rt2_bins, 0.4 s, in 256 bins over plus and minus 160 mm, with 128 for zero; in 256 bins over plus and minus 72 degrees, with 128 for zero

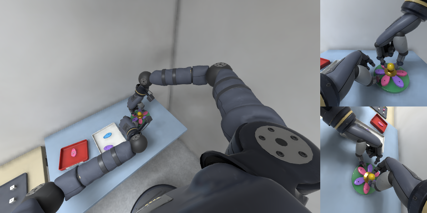R 532 -165 52, -3 -17 -98, 18 97 -18, 10, tips 15 29 124, 15 64 125, 7 44 65, -9 41 58, -21 40 52. L 515 -113 34, 52 -40 -75, -82 -49 -31, 19, tips 15 -23 124, 15 -71 126, 7 -43 74, -10 -40 66, -21 -39 59. Base. Camera 114 -43 587, 55 -36 -75, -54 -84 0

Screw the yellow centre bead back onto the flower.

0 128 128 128 128 128 62 255 128 128 128 128 128 128 128 129 127 127 129 127 128 129 127 128 128 128 128 128 128 188 128 128 128 128 128 128 128 128 128 128 128 128 128 128 128 128 128 128
